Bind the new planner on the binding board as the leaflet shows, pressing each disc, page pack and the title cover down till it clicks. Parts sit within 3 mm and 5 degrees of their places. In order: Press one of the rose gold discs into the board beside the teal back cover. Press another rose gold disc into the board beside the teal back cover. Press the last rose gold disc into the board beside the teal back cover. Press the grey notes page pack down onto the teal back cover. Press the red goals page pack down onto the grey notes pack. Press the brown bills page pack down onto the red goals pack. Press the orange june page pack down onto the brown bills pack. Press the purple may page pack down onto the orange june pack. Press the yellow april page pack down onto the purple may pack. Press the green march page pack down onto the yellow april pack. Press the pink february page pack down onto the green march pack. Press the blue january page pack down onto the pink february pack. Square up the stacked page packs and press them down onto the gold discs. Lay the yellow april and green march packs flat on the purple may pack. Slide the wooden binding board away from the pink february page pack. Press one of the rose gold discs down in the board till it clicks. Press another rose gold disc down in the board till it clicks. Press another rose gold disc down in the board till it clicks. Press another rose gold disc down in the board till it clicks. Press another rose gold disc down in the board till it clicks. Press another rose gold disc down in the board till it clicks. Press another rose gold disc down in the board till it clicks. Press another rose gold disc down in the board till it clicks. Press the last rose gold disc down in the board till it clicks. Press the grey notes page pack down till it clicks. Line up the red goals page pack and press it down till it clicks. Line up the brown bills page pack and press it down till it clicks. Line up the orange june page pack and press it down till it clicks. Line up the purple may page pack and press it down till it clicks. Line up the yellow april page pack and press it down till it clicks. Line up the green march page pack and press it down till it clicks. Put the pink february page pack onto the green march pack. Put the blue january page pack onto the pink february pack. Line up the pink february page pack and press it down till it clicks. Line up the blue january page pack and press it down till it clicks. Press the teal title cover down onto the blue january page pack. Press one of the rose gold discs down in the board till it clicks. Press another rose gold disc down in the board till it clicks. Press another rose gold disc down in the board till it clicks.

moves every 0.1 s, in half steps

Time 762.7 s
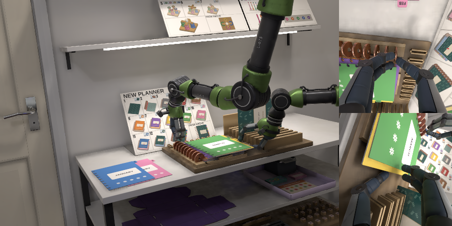C512 R571612622427554541453416527027t500477646i512521647m488521646e687556584 L501605635501600496460504592003t500510644i512490645m488490645e566551557

R513498466t500501500 L528486449502500501500t500503501
R513498466 L540490432i500498501
R512498468 L549494421t500502501
R509498471500498500500 L554496417502500501500
R500498476 L555498415502500501500
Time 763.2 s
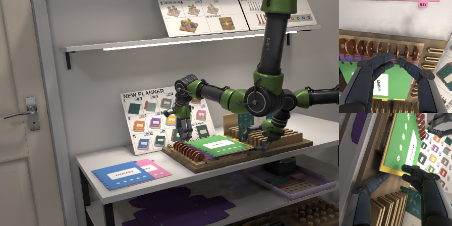C512 R574612615427554541453416527026t500478646i512521647m488521646e691556583 L509603621500600498460502592008t500513645i512488647m488489646e576555545

R490498482 L555500415502500501500m500499500
R484500486 L554500417502500501500
R484500488 L548500425
R487500490 L538500441502500501500
R491498491 L525500461
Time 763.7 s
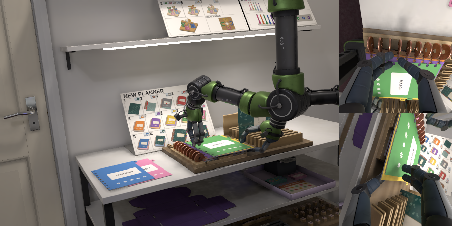C512 R571612612427554541452416526026t500478646i512521647m488521646e688556584 L519603605499600499460500592009t500513646i512488647m488488646e590556531

L514500480
L506498492
R500500500
hold
hold
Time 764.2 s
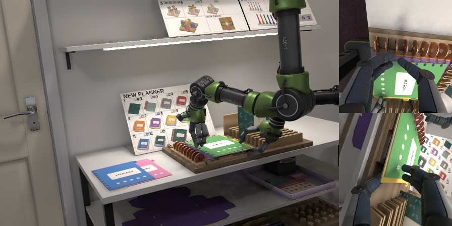C512 R570612611426554540452416526026t500478646i512521647m488521646e688556584 L521603602499600500460500592009t500513646i512488647m488488646e592555529

R497498497
R494498495502502501500
R492498494
R493498497
R495498497
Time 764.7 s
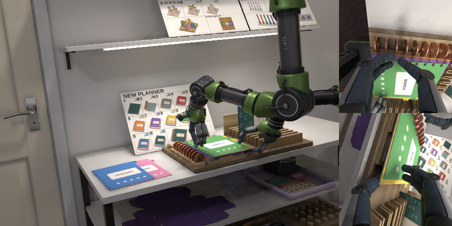C512 R568612611427554541453416526026t500478646i512521647m488521646e686556584 L521603602499600500460500592009t500513646i512488647m488488646e592555529

R495498496
R497498497
hold
hold
R503498499
R506498501
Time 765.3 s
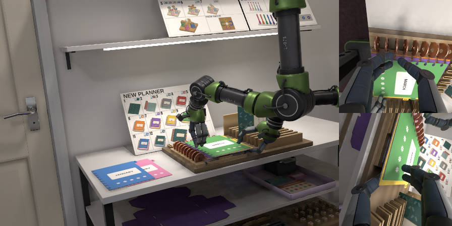C512 R568612611427554541453416526026t500478646i512521647m488521646e686556584 L521603602499600500460500592009t500513646i512488647m488488646e592555529

R512498503t500500499
R514498504
R512500503
hold
R504500500
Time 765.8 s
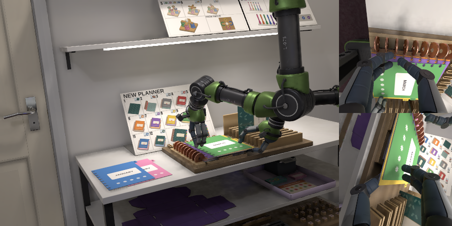C512 R569612611427554541453416526027t500477645i512521647m488521646e687556584 L521603602499600500460500592009t500513646i512488647m488488646e592555529

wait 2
Rt500501501
hold
R502500505498500499500
R499502513
R494504522
R488506525
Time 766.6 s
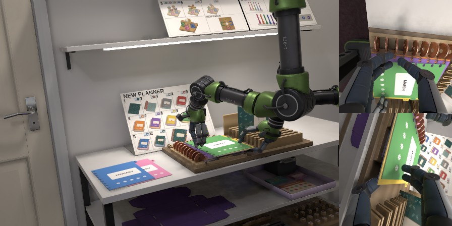C512 R569612613427555541453416527026t500478646i512521647m488521646e686556584 L521603602499600500460500592009t500513646i512488647m488488646e592555529

R486504526
R481500522t500499500
R483498512
R485498504
R488498497
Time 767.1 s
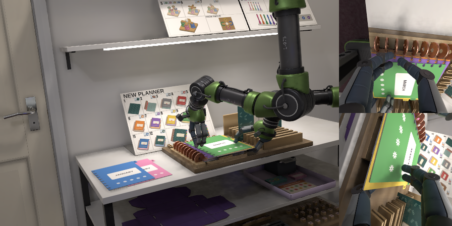C512 R566613617427555541452416527027t500477646i512521647m488521646e682556585 L521603602499600500460500592009t500513646i512488647m488488646e592555529

hold
R497498497
hold
Rt500501499
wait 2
R501496498
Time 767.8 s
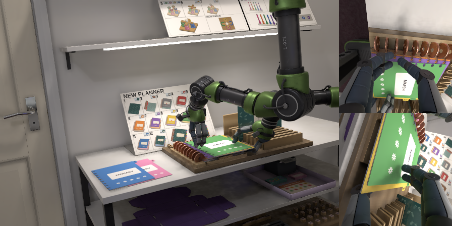C512 R564613617427555541452416527027t500478645i512521647m488521646e681556585 L521603602499600500460500592009t500513646i512488647m488488646e592555529

R501494498
R499492497t500501500
hold
R499492497
hold
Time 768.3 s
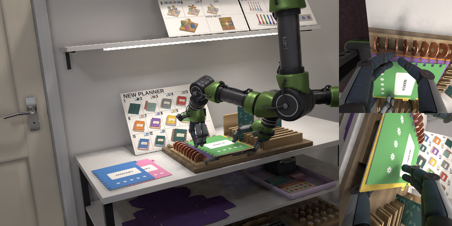C512 R564612617427555541452416527028t500476646i512521647m488521646e681556585 L521603602499600500460500592009t500513646i512488647m488488646e592555529

Rt500502500
hold
Rt500503500
hold
Rt500504499
Lt500504500i500495500m500496500
Rt500504499 L501488498t500513500i500487500m500488500
Rt500504499 L500480500t500520500i500480500m500480500
L496480505t500525500i500475500m500474500
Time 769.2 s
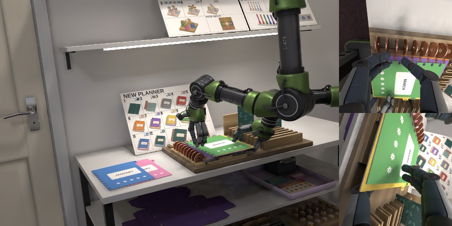C512 R564612617427555541452416527027t500477646i512521647m488521646e681556585 L521602602499600500460500592030t500524646i512477647m488478646e592555529

Rt500504499 L493488510t500527500i500473500m500472500
Rt500505499 L491494514t500527500i500472500m500472500
L491498516500502500500t500527500i500472500m500472500
L490498517t500520500i500480500
L488498516502502501500t500515499i500485499m500485499
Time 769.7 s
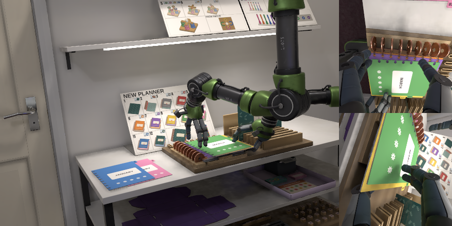C512 R564612617427555541452416527026t500478646i512521647m488521646e681556585 L518600605499600500460500592111t500565646i512437648m488437647e589556532

L489498515i500492499
L489498515
L489498515
Rt500504498 L488498516
L489498515
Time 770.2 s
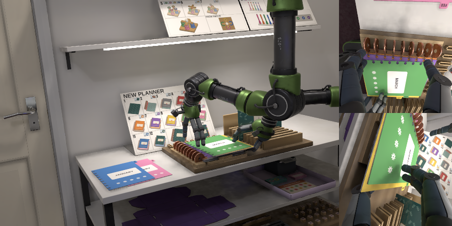C512 R564612617427555541452416527026t500478646i512521647m488521646e681556585 L516600609499600500461500592126t500572645i512429647m488429646e586556535

L490498517
Rt500503499 L491498516503502499500
L491498516
L489498515
L488496516
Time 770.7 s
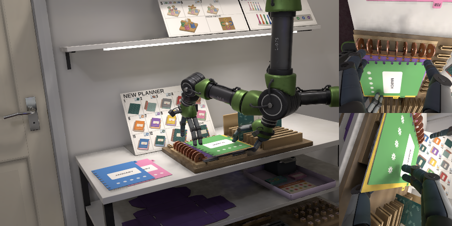C512 R564612617427555541452416527026t500478645i512521647m488521646e681556585 L513600613500600501462499592126t500572645i512429647m488429646e583556538

Rt500502500 L488498516
L489498515
L489498515
L489496515502500501500
L491498516
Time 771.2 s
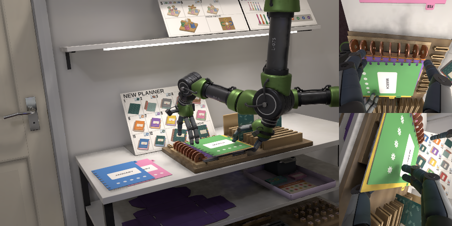C512 R564612617427555541452416527027t500477645i512521647m488521646e681556585 L510600616500600501462499592126t500572645i512429647m488429646e580556541

L490498517
L490498517
L488498516
L491498516502502501500
L489498515
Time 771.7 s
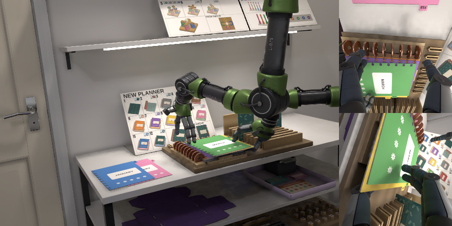C512 R564612617427555541452416527027t500477646i512521647m488521646e681556585 L508600620500600502462498592126t500572645i512429647m488429646e577555543

L491498516
L489498515
L490498517
Rt500504499 L488498516
L488498516
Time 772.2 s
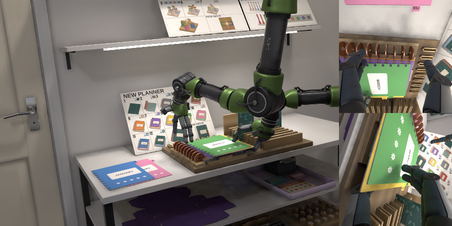C512 R564612617427555541452416527027t500477645i512521647m488521646e681556585 L505600624499600502462498593126t500572645i512429647m488429646e574555546

L489496515
L491496516502502501500
L491496516
L489498515
L489498515
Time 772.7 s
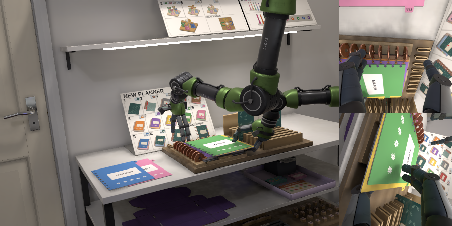C512 R564612617427555541452416527026t500478645i512521647m488521646e681556585 L503600627499600503463497593126t500572645i512429647m488429646e571554549

L488498516
L491498516
L493498510
L498500504
L500508500
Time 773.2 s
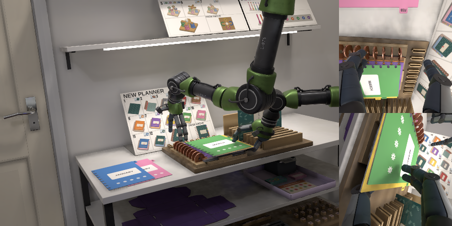C512 R564612617427555541452416527026t500478645i512521647m488521646e681556585 L500600630499600503463497593126t500572645i512429647m488429646e569553552

L503520499
L503526499
L503524499
Rt500503500 L501516498
hold
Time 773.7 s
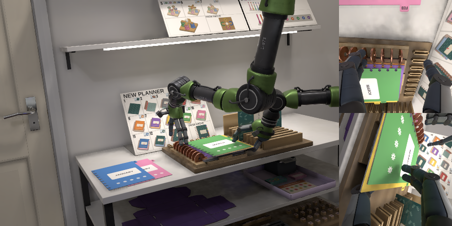C512 R564612617427555541452416527026t500478646i512521647m488521646e681556585 L501605630499600503463497593126t500572645i512429647m488429646e569553552

L501500498
hold
hold
R498494499 L503506499
R496492500t500504499 L503516499501500503500
R494492499 L503524499
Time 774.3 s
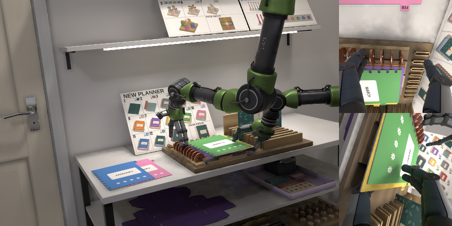C512 R564611617427555541452416527027t500477646i512521647m488521646e681556585 L501606630499600503463496593126t500572645i512429647m488429646e569553551

R494492499 L503526499
R495492497t500504498 L501526498
R495492497 L501524498
R495492497 L501520498
L501516498
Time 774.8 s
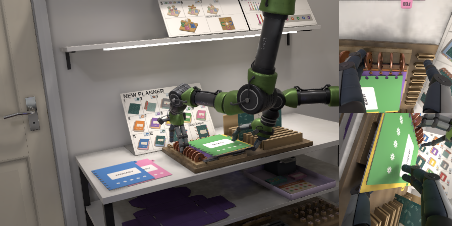C512 R564611617427555541452417527028t500476645i512521647m488521646e681556585 L501612630498600503463496593126t500572645i512429647m488429646e569553551

hold
Rt500505499
hold
hold
Rt500506499 L503500499
L504500500501500498500
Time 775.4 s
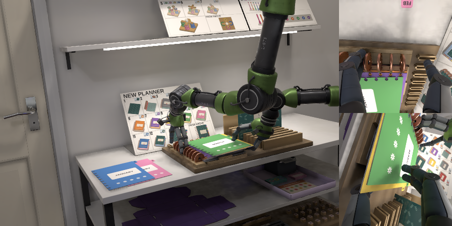C512 R564610617427555541452416527026t500478645i512521647m488521646e681556585 L501613630498600503463496593126t500572645i512429647m488429646e569553551

L506500501
R498496499 L508498502
R500496500 L508498502
Rt500503499 L508498502
R502498501 L510500502
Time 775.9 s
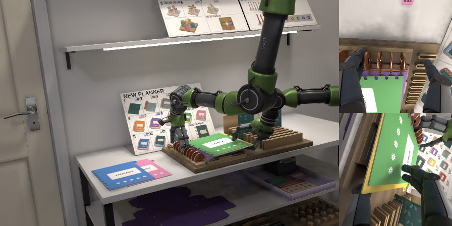C512 R564610617427555541452416527025t500479645i512521647m488521646e681556585 L502613631499600504463496593126t500572645i512429647m488429646e570553551

R504498502t500503500 L510500502
Rt500503500
Rt500502500
hold
Lm500500501
R501496498
hold
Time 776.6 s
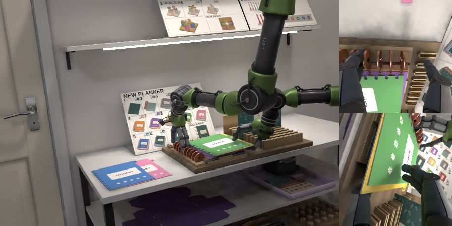C512 R564610617427555541452416527026t500478646i512521647m488521646e681556585 L502613631499600503464496593126t500572645i512429647m488428647e570553551

hold
Rt500502499 L507500499
R500496500 L509500500
R502496501
L508500502m500500499
hold
Lm500500499
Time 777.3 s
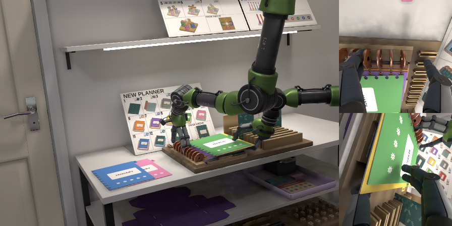C512 R564610617427555541452416527027t500477645i512521647m488521646e682556585 L503613631499600504464496593126t500572645i512429647m488428646e570553551

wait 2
L507498499
R502496501 L509498500
R504496502t500504499 L510498502m500501501
R504496502 L510498502
hold
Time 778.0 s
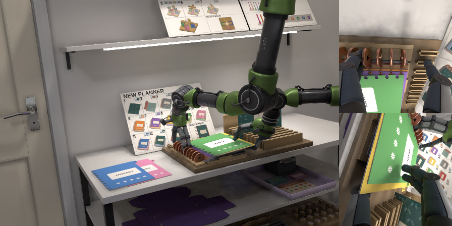C512 R565610618427555541452416527027t500477645i512521647m488521646e682556585 L504613632499600504464496593126t500572645i512429647m488429647e571553551

R501498498
R501500498
R501502498
R500504500
R500506500
R498506499
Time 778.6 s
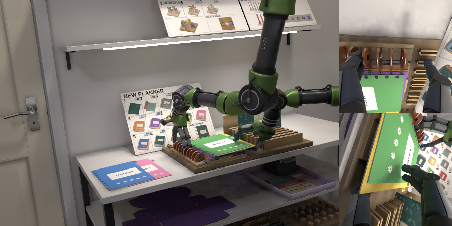C512 R565611618427555541452416527027t500478645i512521647m488521646e682556585 L504613632499600504464496593126t500572645i512429647m488429647e571553551

R498504499
R498504499 L503496499
R501504498 L499494497
R507502494t500503500
R513502491
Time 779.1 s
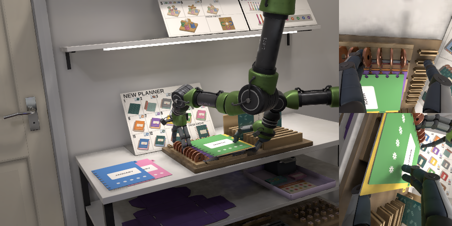C512 R565613617427555541452416527024t500480645i512521647m488521646e682556585 L504613632499600504464496593126t500572645i512429647m488429647e571553551

R517500482t500501500
R521500474 Lm500499500
R519498469t500498500
R516500470t500497500
R510500478
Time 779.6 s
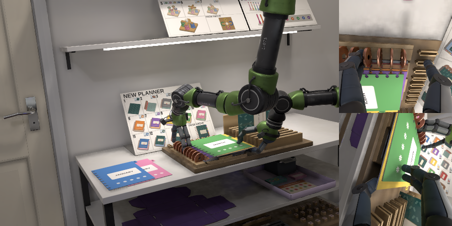C512 R568613612427554541453416527025t500479645i512521647m488521646e686556584 L503612632499600504463496593126t500572645i512429647m488428647e570553551

R504500486
hold
hold
hold
R501498498
R499498497
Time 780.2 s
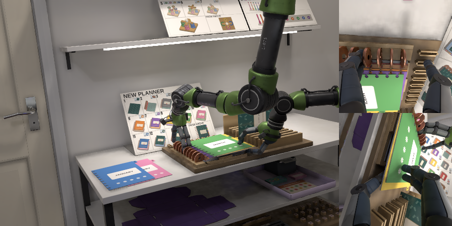C512 R569613611427555541453416527026t500478645i512521647m488521646e686556584 L503612632499600504463496593126t500572645i512429647m488428647e570553551

R499496497
R498496499
R498496499
R498494499
R499494497
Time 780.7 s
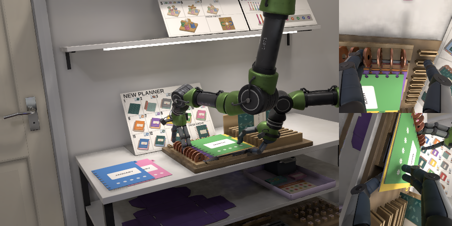C512 R568612611427555541452416527026t500478645i512521647m488521646e686556584 L503612632499600504463496593126t500572645i512429647m488428647e570553551

R499494497
R499494497
hold
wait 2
R503500499
R503504499
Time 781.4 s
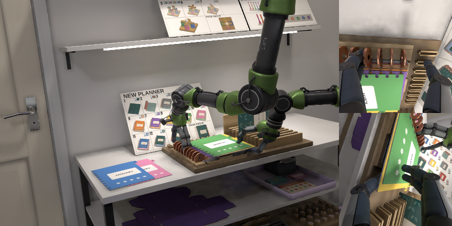C512 R568612610427555541452416527027t500477645i512521647m488521646e685556584 L503612632499600504463496593126t500572645i512429647m488428647e570553551

R503506499
R501506498t500501501
R499504497
R497502497
R497498497
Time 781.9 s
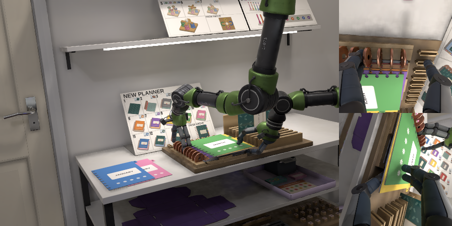C512 R567613610427555541452416527027t500478646i512521647m488521646e685556584 L503612632499600504463496593126t500572645i512429647m488428647e570553551

R497496497
R497494497t500501499
R496492498
Rt500502499
R499494497
